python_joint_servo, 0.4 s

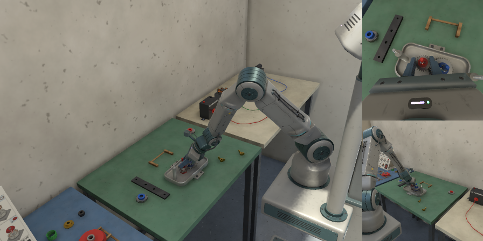R joints -44 38 -30 124 144 25 45, 582 185 66, 61 24 -76, 36 -93 0, 36. Torso joints 559. Base. Camera -165 1069 970, 55 -66 -50, -79 -60 -7
arm.servo_j([-0.773, 0.656, -0.527, 2.171, 2.507, 0.434, 0.778])
arm.gripper.move(0.036)
torso.move(0.559)
base.move(0.000, 0.000, 0.000)

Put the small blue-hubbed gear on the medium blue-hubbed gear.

arm.servo_j([-0.723, 0.554, -0.468, 2.161, 2.390, 0.335, 0.830])
